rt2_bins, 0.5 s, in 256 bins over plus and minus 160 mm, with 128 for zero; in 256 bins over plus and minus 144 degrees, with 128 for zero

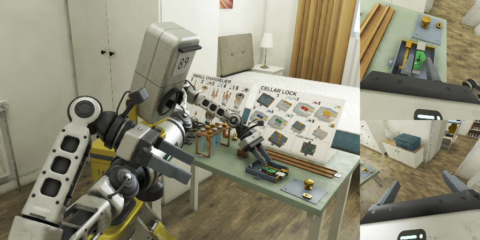R 252 -294 372, 90 13 -42, 24 -95 22, 110. L 372 409 57, 71 -29 -65, -38 -93 0, 31. Base. Camera 409 -784 652, -31 89 -34, 95 33 0

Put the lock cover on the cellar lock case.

0 128 128 128 128 128 128 0 169 98 194 129 129 138 125 128 128 128
